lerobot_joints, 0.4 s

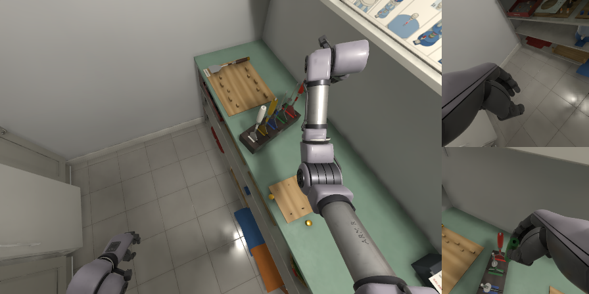R joints 51 11 75 -14 -88 65, 699 -422 393, 39 17 -91, 39 -92 -1, 18, tips 15 30 124, 22 64 125, 5 62 125, -12 43 56, -28 40 51. L joints -50 28 132 10 -55 20, 195 337 73, -21 0 -98, -98 4 21, 26, tips 15 -26 124, 22 -68 126, 5 -68 126, -11 -40 66, -27 -38 59. Torso joints 619. Base. Camera 222 -7 851, 44 -5 -90, -11 -99 0
{"right_j1.pos": 50.5, "right_j2.pos": 10.8, "right_j3.pos": 74.8, "right_j4.pos": -14.0, "right_j5.pos": -87.9, "right_j6.pos": 65.5, "right_grip.pos": 19, "right_thumb_x.pos": 14.9, "right_thumb_y.pos": 29.7, "right_thumb_z.pos": 124.4, "right_index_x.pos": 22.0, "right_index_y.pos": 64.1, "right_index_z.pos": 125.5, "right_middle_x.pos": 5.0, "right_middle_y.pos": 62.1, "right_middle_z.pos": 125.5, "right_ring_x.pos": -11.7, "right_ring_y.pos": 42.6, "right_ring_z.pos": 55.8, "right_little_x.pos": -27.7, "right_little_y.pos": 40.1, "right_little_z.pos": 50.9, "left_j1.pos": -49.9, "left_j2.pos": 28.2, "left_j3.pos": 132.0, "left_j4.pos": 10.3, "left_j5.pos": -55.3, "left_j6.pos": 19.9, "left_grip.pos": 28, "left_thumb_x.pos": 14.6, "left_thumb_y.pos": -26.2, "left_thumb_z.pos": 124.1, "left_index_x.pos": 22.3, "left_index_y.pos": -67.6, "left_index_z.pos": 125.6, "left_middle_x.pos": 5.0, "left_middle_y.pos": -67.7, "left_middle_z.pos": 125.6, "left_ring_x.pos": -11.3, "left_ring_y.pos": -39.8, "left_ring_z.pos": 65.6, "left_little_x.pos": -27.1, "left_little_y.pos": -37.8, "left_little_z.pos": 59.2, "t1.pos": 619.2, "forward.pos": 0.0, "left.pos": 0.0, "turn_left.pos": 0.0}

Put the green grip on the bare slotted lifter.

{"right_j1.pos": 61.7, "right_j2.pos": 6.9, "right_j3.pos": 54.2, "right_j4.pos": -22.6, "right_j5.pos": -80.9, "right_j6.pos": 73.1, "right_grip.pos": 4, "right_thumb_x.pos": 16.7, "right_thumb_y.pos": 46.6, "right_thumb_z.pos": 119.3, "right_index_x.pos": 21.0, "right_index_y.pos": 55.8, "right_index_z.pos": 123.2, "right_middle_x.pos": 5.0, "right_middle_y.pos": 53.4, "right_middle_z.pos": 121.9, "right_ring_x.pos": -11.6, "right_ring_y.pos": 42.2, "right_ring_z.pos": 55.8, "right_little_x.pos": -27.4, "right_little_y.pos": 39.7, "right_little_z.pos": 51.0, "left_j1.pos": -49.9, "left_j2.pos": 28.3, "left_j3.pos": 132.1, "left_j4.pos": 10.4, "left_j5.pos": -55.3, "left_j6.pos": 20.0, "left_grip.pos": 28, "left_thumb_x.pos": 14.6, "left_thumb_y.pos": -26.1, "left_thumb_z.pos": 124.1, "left_index_x.pos": 22.5, "left_index_y.pos": -67.6, "left_index_z.pos": 125.6, "left_middle_x.pos": 5.0, "left_middle_y.pos": -67.8, "left_middle_z.pos": 125.6, "left_ring_x.pos": -11.5, "left_ring_y.pos": -39.9, "left_ring_z.pos": 65.2, "left_little_x.pos": -27.4, "left_little_y.pos": -37.9, "left_little_z.pos": 58.6, "t1.pos": 619.1, "forward.pos": 0.1, "left.pos": 0.0, "turn_left.pos": 0.0}
